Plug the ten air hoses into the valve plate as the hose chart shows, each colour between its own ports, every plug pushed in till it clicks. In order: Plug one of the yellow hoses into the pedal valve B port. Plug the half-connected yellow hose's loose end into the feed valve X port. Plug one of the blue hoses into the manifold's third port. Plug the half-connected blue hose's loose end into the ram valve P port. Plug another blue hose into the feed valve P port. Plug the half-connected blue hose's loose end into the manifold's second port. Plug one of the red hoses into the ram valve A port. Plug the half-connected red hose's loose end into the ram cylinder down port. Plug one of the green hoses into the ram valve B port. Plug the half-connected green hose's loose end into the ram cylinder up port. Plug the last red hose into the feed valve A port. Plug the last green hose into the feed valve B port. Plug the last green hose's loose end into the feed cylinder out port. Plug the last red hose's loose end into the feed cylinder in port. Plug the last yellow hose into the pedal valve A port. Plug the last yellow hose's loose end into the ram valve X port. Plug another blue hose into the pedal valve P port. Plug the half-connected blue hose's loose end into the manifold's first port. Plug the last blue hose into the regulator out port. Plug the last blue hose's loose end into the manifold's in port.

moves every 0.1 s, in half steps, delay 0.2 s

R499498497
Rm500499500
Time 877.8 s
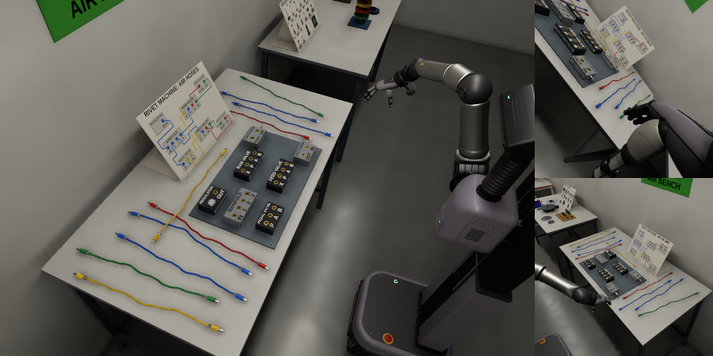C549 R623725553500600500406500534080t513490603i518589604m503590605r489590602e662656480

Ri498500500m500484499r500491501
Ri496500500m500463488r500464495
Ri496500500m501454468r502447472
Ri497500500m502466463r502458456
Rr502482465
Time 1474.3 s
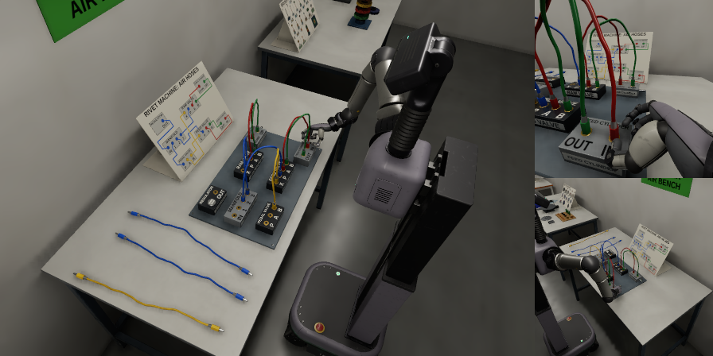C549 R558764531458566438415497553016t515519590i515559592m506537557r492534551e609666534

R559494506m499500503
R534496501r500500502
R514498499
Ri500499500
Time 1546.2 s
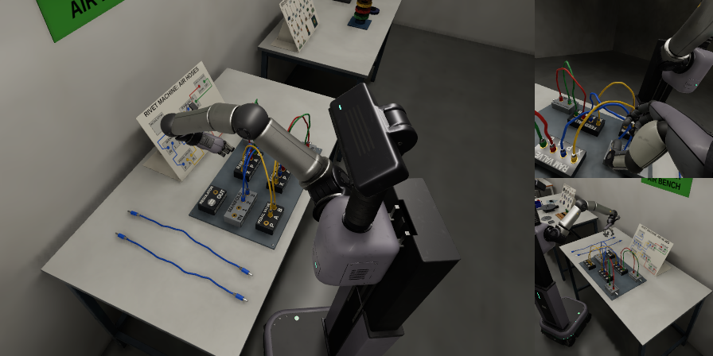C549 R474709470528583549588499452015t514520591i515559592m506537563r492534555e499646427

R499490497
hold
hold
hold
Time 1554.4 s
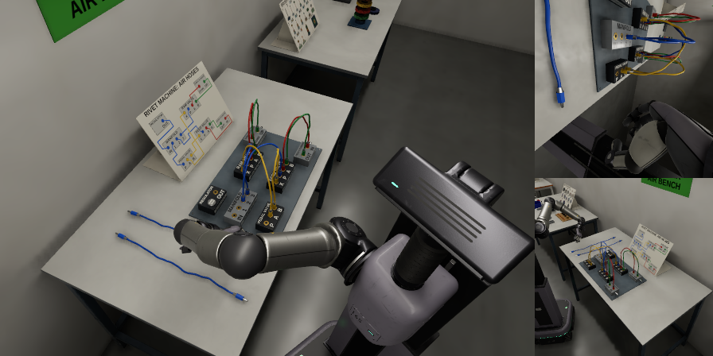C549 R495741388563567462547506588015t514520591i515559592m506537563r492534555e495662341

R501590498506506501500
R503572499
R503544499
R503522499
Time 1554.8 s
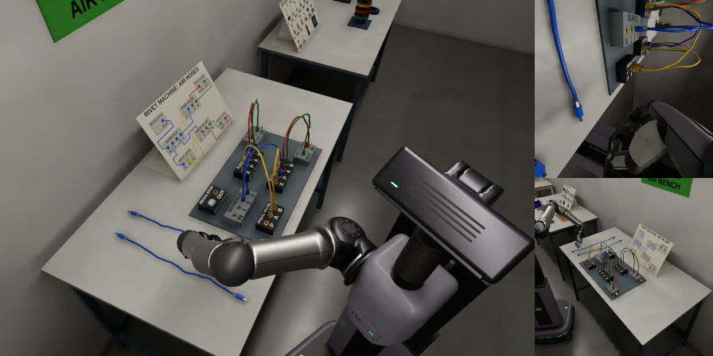C549 R495757388559571462555500584015t514520591i515559592m506537563r492534555e491673342

hold
hold
hold
R504520505499498502500
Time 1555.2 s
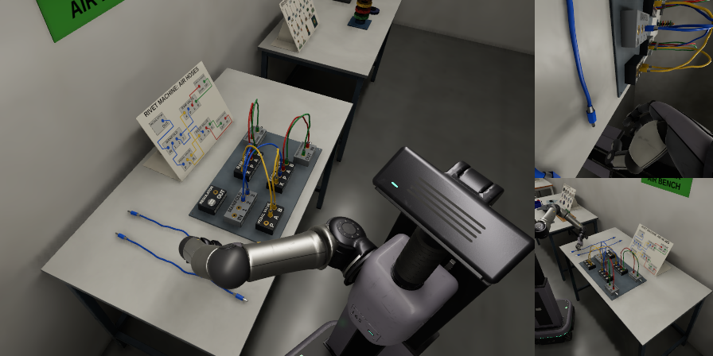C549 R495762388559571462555500584015t514520591i515559592m506537563r492534555e490675343

R506542510
R506558513499496502500
R505560515
R504554509
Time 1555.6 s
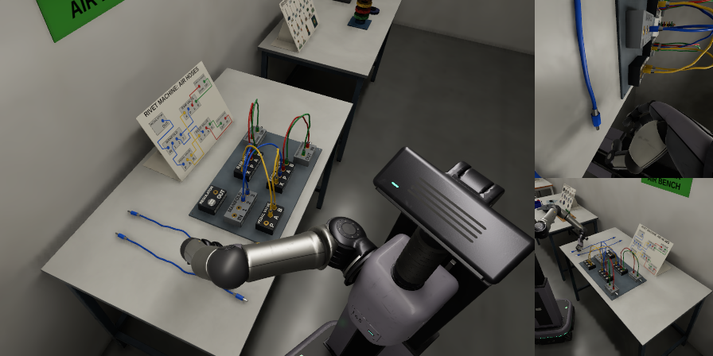C549 R496767389559571462554500584015t514520591i515559592m506537563r492534555e489679344

R504546505502498501500
R503538499
R503528499
R503518499
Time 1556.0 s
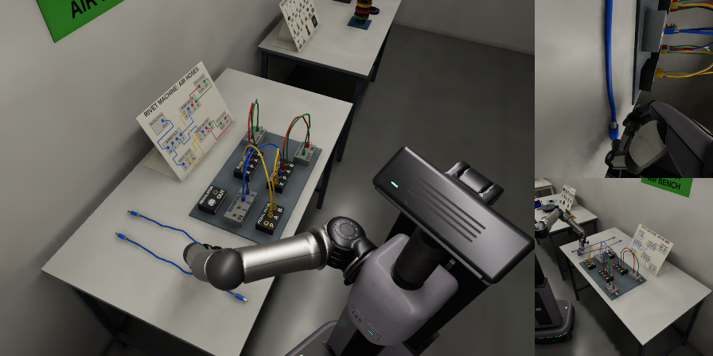C549 R496775390559572463553500585015t514520591i515559592m506537563r492534555e487686346

hold
hold
hold
R501498498t501505500i500495500
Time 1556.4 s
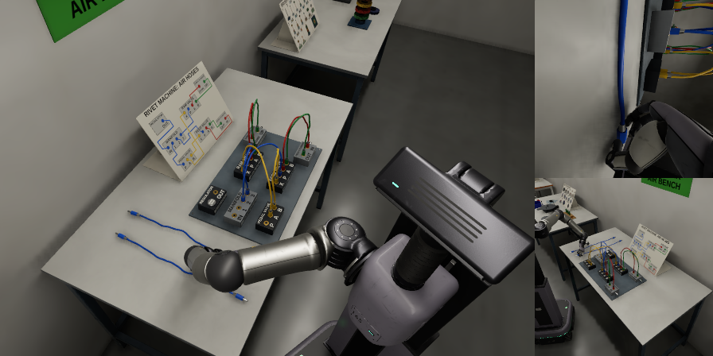C549 R496777390559572464553500585015t514520590i514558591m506537563r492534555e487687346

R501496498
R501494498
Ri501495500
Ri500495500
Rt500502500i500495500
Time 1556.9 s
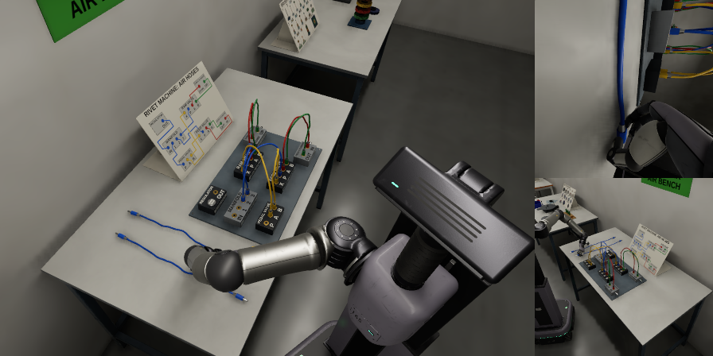C549 R496777390559572463553500585008t514524590i515554591m506537563r492534555e487687346

Rt500503500i501495500
Rt500503499i501496498
Rt501510494i502490493m500500497r500500498
Rt502518490i503484488
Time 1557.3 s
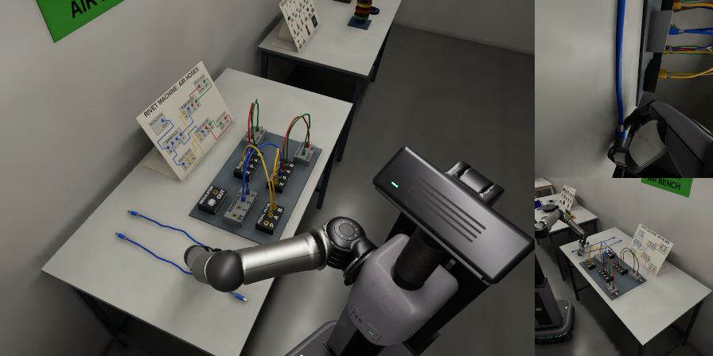C549 R496777390559572463553500585005t514526591i515549592m506537563r492534555e487687346

Rt503520488i504482487r500500497
Rt503522487i505481486m500500497
Rt503520488i504482488r500500498
Rt502516492i503485492m500500497r500500498
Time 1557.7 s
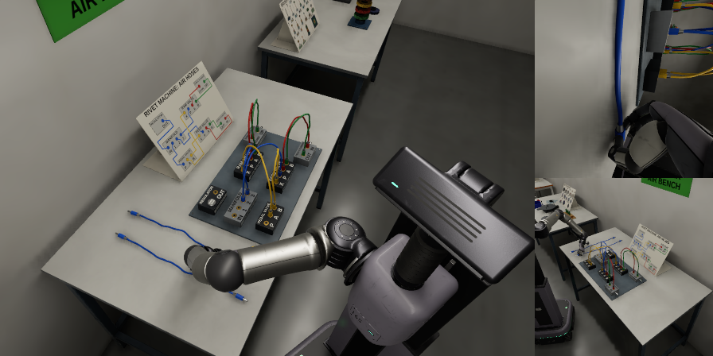C549 R496777390559572463553500585004t515526590i516549591m506537560r492534553e487687346

Ri503486492m500500497r500500498
Rt502520488i504483488r500500498
Rt503522485i505480485m500500498r500501498
Rt503525483i505478483m500500498r500501498
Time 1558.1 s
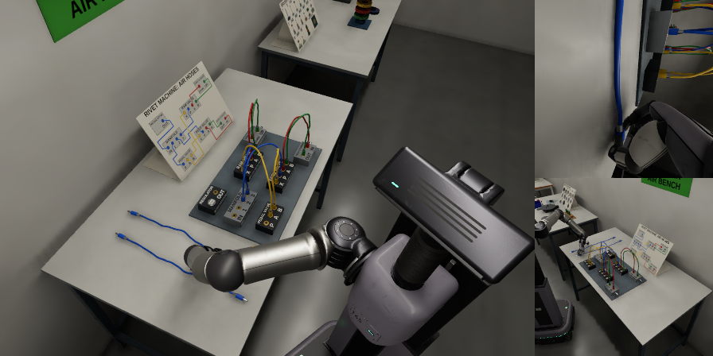C549 R496777391559572463553500585004t515526591i515549592m506537556r492534550e487687346

Rt504527481i506477481
Rt504528479i506476479m500501498r500501499
Rr500501499
hold
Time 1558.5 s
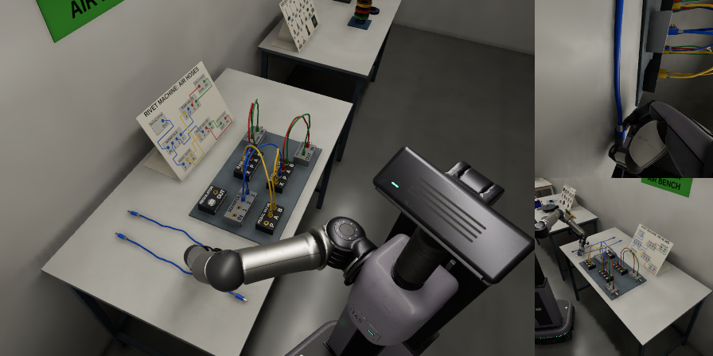C549 R496777390559572463553500585004t514526591i515549592m506537553r492535548e487687346

hold
Rt502516491i503485491
Rt500499500i500499500
Rt500498500i500501500
Rt500497500i500503500
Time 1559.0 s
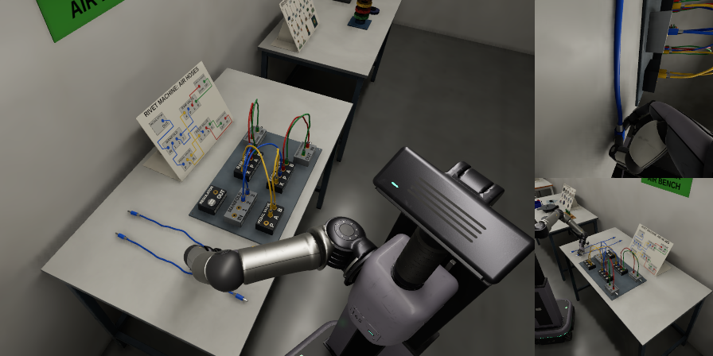C549 R496777391559572463553500585004t514526591i515549592m506538552r492536547e487687346

Rt500496500i499504500
Rt500496500i499505500m500499503r500499502
Rt500499499m500499506r500499504
Rt500502499i500502499m500498506r500498505
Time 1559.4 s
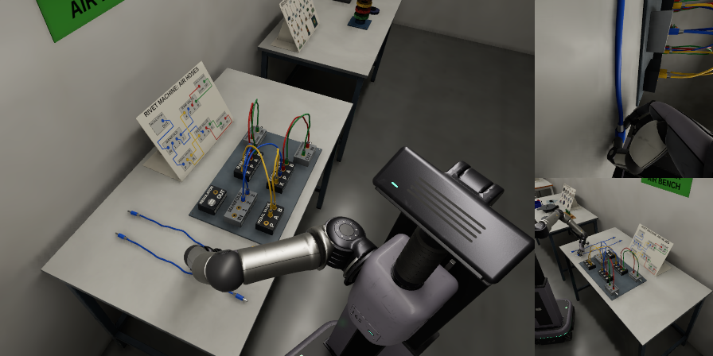C549 R496777390559572463553500585011t514522591i514554592m506537554r492535548e487687346

Ri500500499m500500506r500499505
R501502498r500500504
Rm499500503
hold
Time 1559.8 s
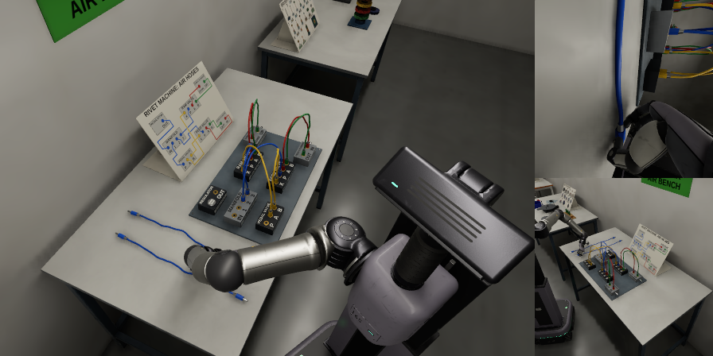C549 R496777390559572463553500585009t514524590i515555592m506537561r492534554e487687346

R502500501m500500501r500500501
hold
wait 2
Rt500504500i500496500
hold
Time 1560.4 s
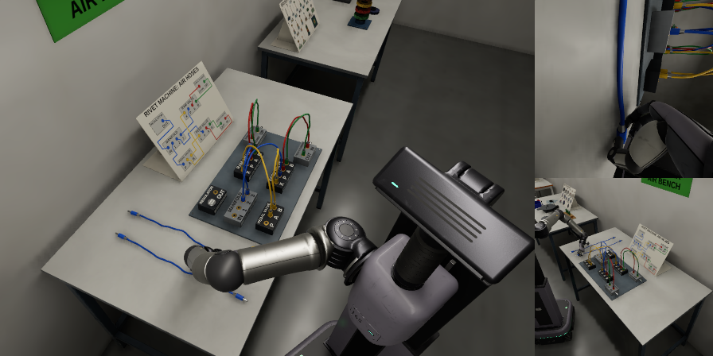C549 R496777391559572463553500585009t514524590i515554591m505536562r492534555e487687346

Ri501495500
Rt500499500i500497500
Rt502508496i502491495m500500499r500500499
Rt503518489i504482488m500500497r500500497
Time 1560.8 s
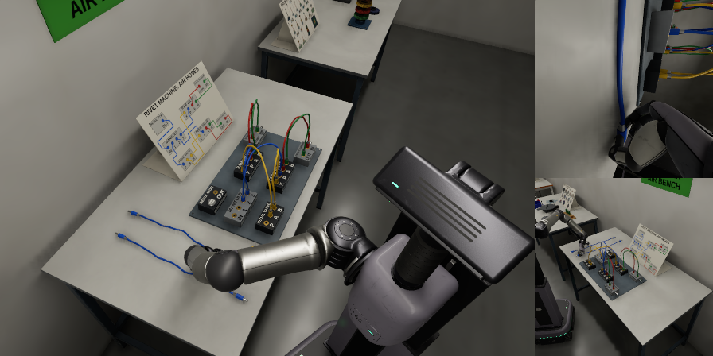C549 R496777391559572463553500585005t514526590i515551592m506536562r492534555e487687346

Rt503522486i504481485
Rt502517490i503485490m500500497r500500498
Rt501514493i502487493m500500497r500500498
Rt501511495i502489495r500500498
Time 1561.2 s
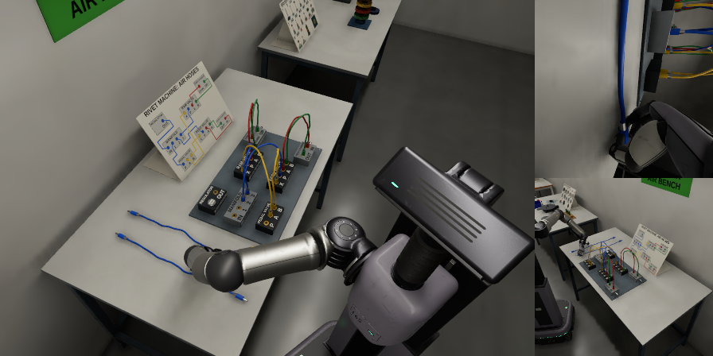C549 R496777391559572463553500585001t515529589i516549590m506537559r492534552e487687346

Rt501512494i502488493m500500497r500500498
Rt501515492i500485491r500500498
Rt502517490i500483489m500500498r500500498
Rt502514493i502486492m500500498r500501498
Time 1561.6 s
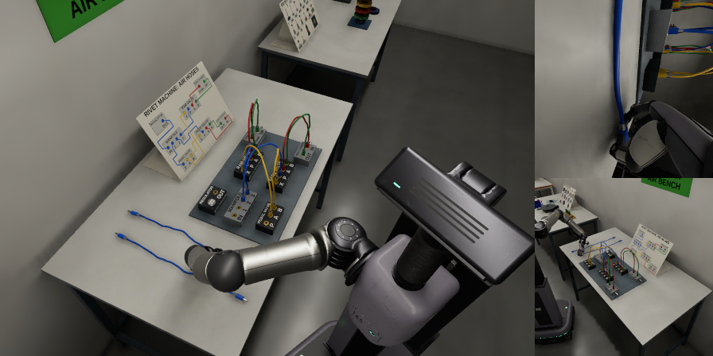C549 R496777391559572464553500585001t514529589i516549591m506537555r492534550e487687346

R501496498t502515492i502485491r500501498
R501478498t503517490i503483489m500501498
R501456498t503520488i503481486r500501499
R503436499513500494500t503516491i503484489r500501499
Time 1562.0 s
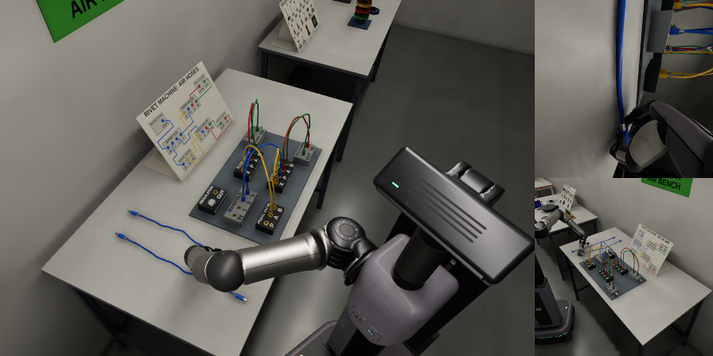C549 R496776391559572463553500585001t515529589i516549591m506537553r492535548e487687346

R503426502528498488500t502512494i502488493m500501499r500501499
R505432503544496479500t501510495i502489494
R504440505554494476500t501512494i503488493
R505452507561492471500t501515492i503485491
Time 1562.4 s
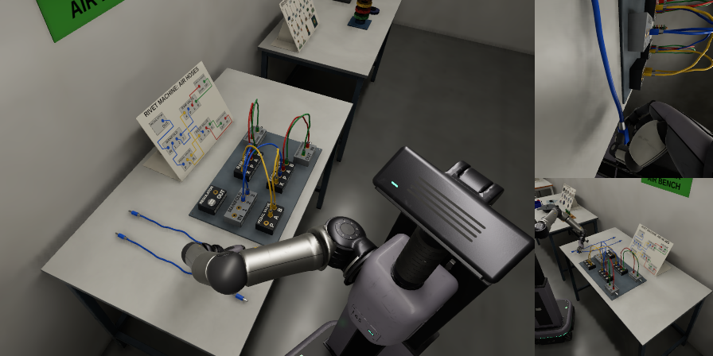C549 R496766391563573473552487585002t515529589i515549591m506538552r492536547e490682340

R504460509562492469500t502517489i504483488m500500501
R506464513564490470500t503520488i505481486
R508468514563488472500t503522485i505479483
R511470520562484473500t502518489i504482487m500500499
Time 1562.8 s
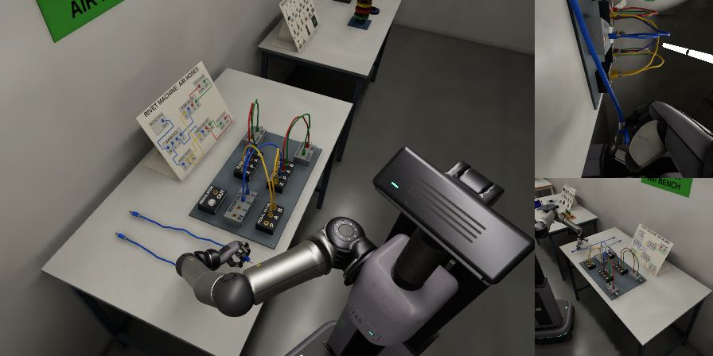C549 R497758394577564504541446574002t516529589i515549591m506538553r492536547e493692332

R514472524560480477500t501514492i503485490r500501499
R516472532560476484500t500510495i502489493
R520474542558472492500
R527478557551470504500
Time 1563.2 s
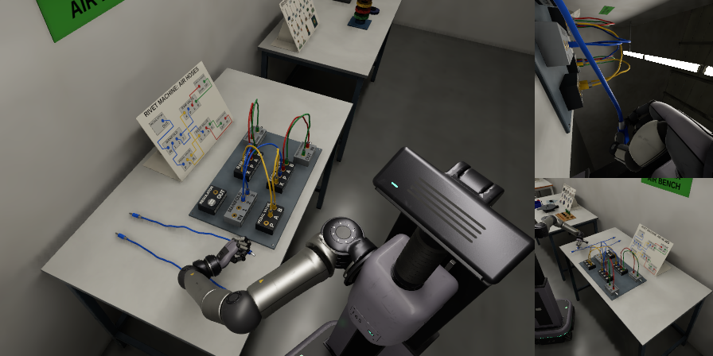C549 R499753399582550529527422557002t516529589i517549591m506538552r492537546e498703328

R531484569542468515500t501512494i499487492m500500501r500499501
R534488580532472528500t502511495i498489493
R535492583526478538500t503512494i499488492
R534494577522486550500t504515492i500485490
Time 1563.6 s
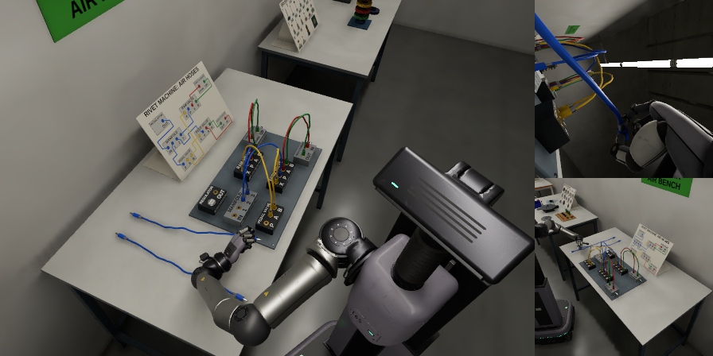C549 R503750410572543555524411538001t513529589i519549591m506538552r492536547e503711324

R528496567521496556500t504517490i499483488
R522496550519504562500t505520488i503481486
R514496531517512566500t504522485i505479483
R509496517516514567500t504521486i505479484
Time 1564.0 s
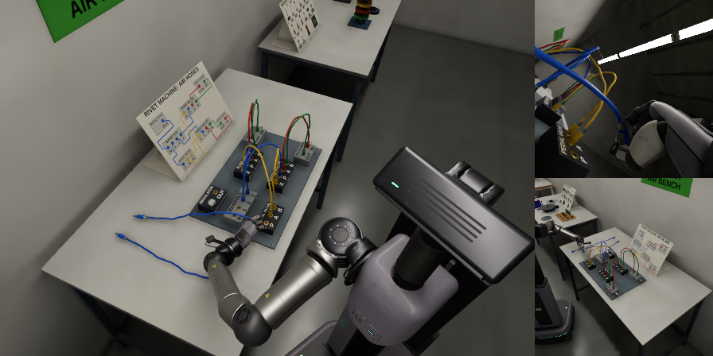C549 R507750423554554564548417529001t515529589i516549591m506538553r492536547e502713326

R506498506515516569500t503517490i504483488m500500499r500501499
R503498502516514567500t501513493i503486491
R506496501518514568500t500510495i502489493
R506494501524512567500t501511494i503487492
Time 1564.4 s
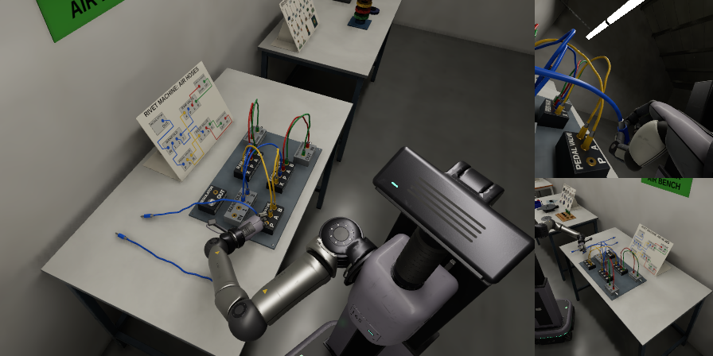C549 R507750425533567566582444515001t516530589i516549591m506538552r492537546e500708327

R510494499526508566500t501510495i501488492
R514494496527500564500m500500501r500500501
R518496497527490562500i502489493
R522502499524482554500
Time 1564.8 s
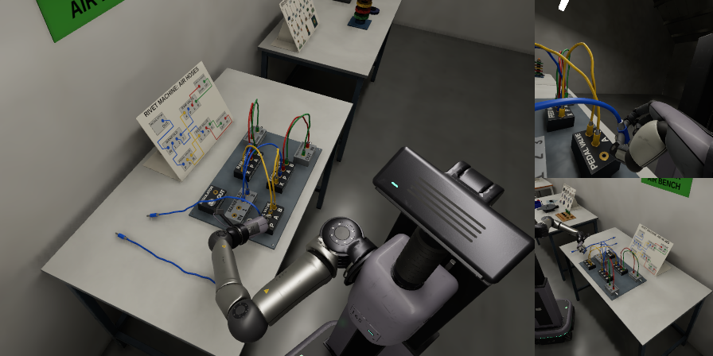C549 R508750425514566574596473507002t515529589i516549591m506538552r492537546e501704324

R526510503522476543500
R527516509517476526500
R527520513511480513500
R520516509504488505500
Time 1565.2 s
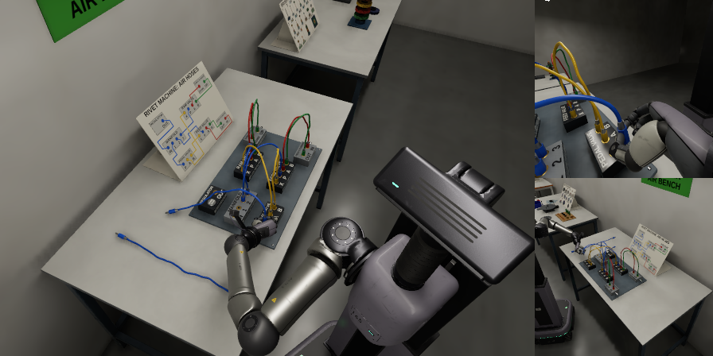C549 R511751426487556582599498516002t515529589i515549591m506538553r492537547e507704317

hold
R504502500500498500500
hold
hold
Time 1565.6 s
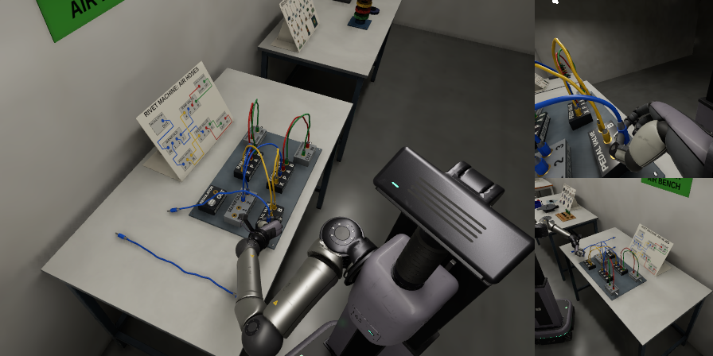C549 R513753428482554582598500522002t515529589i515549591m506538553r492537547e508705317

hold
hold
R501500498
hold
R501500498
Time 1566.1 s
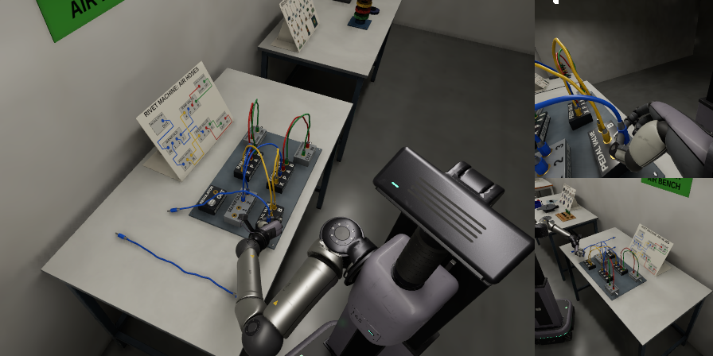C549 R513753428482554582598500522002t515529589i515549591m506538553r492537547e508706317

hold
hold
hold
hold
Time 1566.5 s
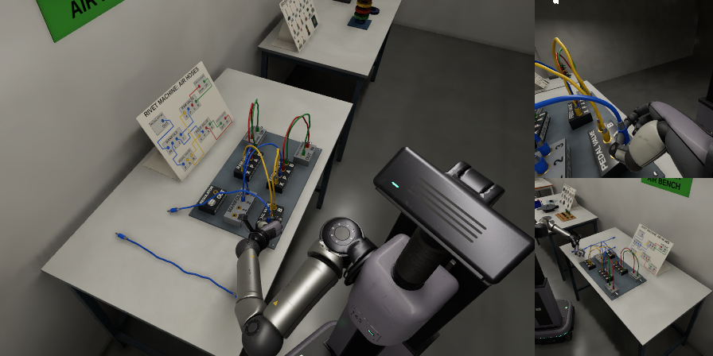C549 R513753428482554582598500522002t515529589i515549591m506538553r492537547e508706317

hold
hold
R497510512505500499500
R495520525511500497500
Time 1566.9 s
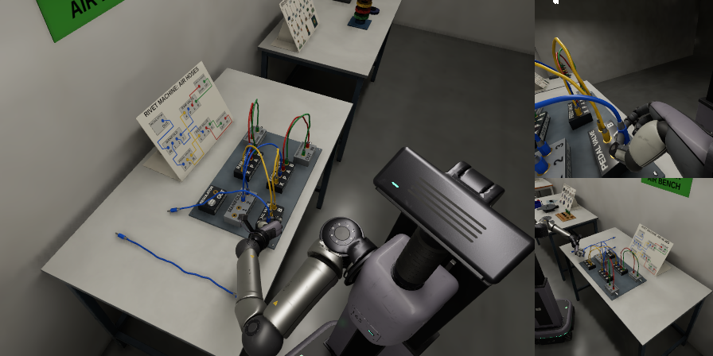C549 R513753428482554582598500522002t515529589i515549591m506538553r492537547e508706317

R493528535515500495500
R493528535515500495500
R495520525
hold
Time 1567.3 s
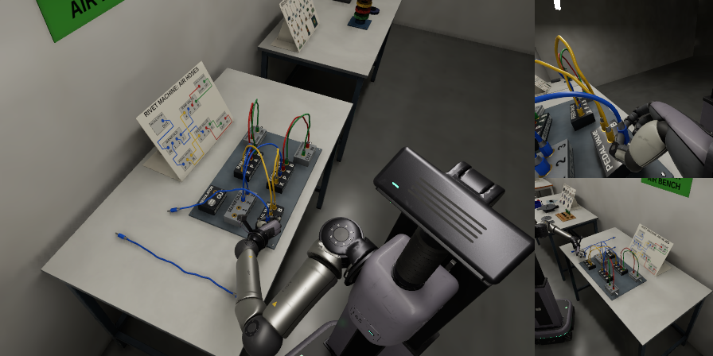C549 R512756432483550585598496522002t515529589i515549591m506538553r492537547e509714320

hold
hold
hold
hold
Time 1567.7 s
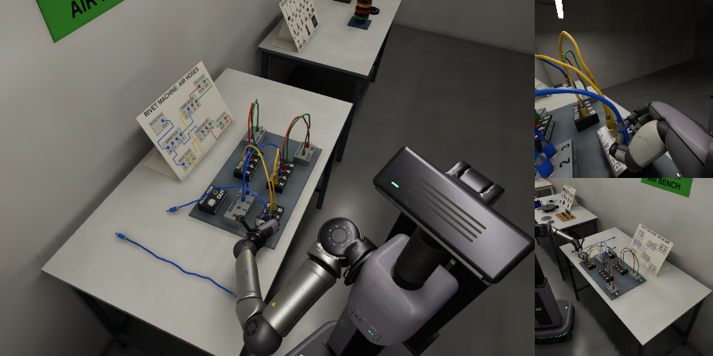C549 R511758434484548586598494521002t515529589i515549591m506538553r492537547e509717322

hold
hold
R503502499501500498500
R504504500
R504508500
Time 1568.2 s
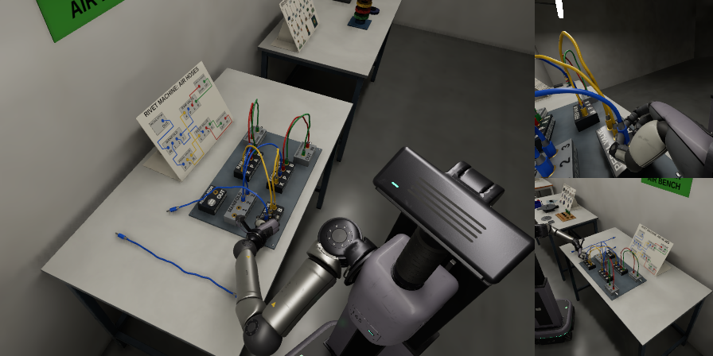C549 R511758434484548586598494521002t515529589i515549591m506538553r492537547e509717322

R503508499
R503506499
R503504499
R502504497
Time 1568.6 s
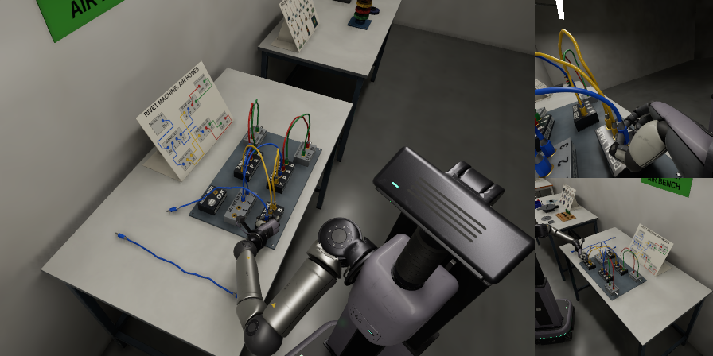C549 R511760434484547587597494521002t515529589i515549591m506538553r492537547e509718322

R500504496t500510496r500499500
R500504496
R500504496
R501504498
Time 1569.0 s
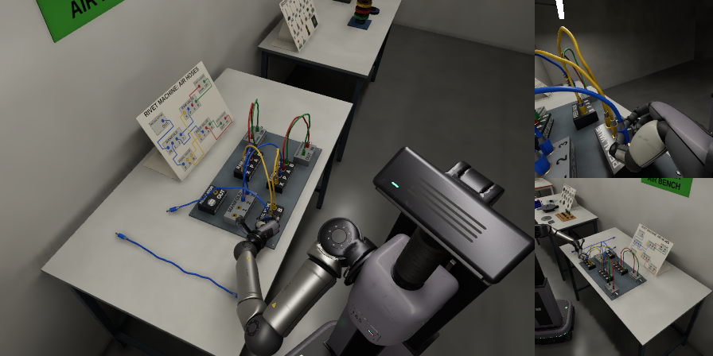C549 R511761434484547587597494521002t515529590i515549591m506538553r492536547e510719322

hold
hold
R501500498
Rt501514493i503486490
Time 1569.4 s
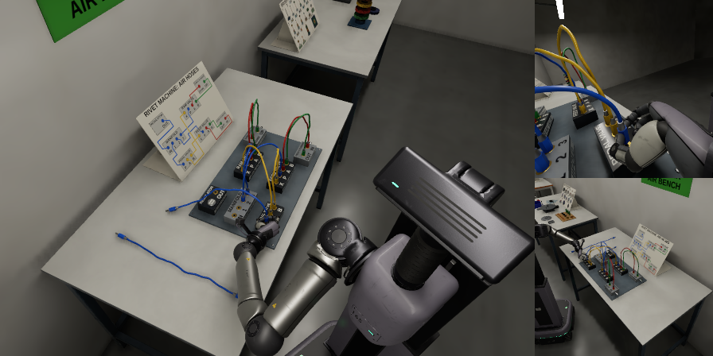C549 R511761434484547587597494521002t515529590i515549591m506538553r492536547e510719322

Rt502516491i504484488
Rt502519489i504482486
Rt503521487i505480484
Rt503523485i505478481
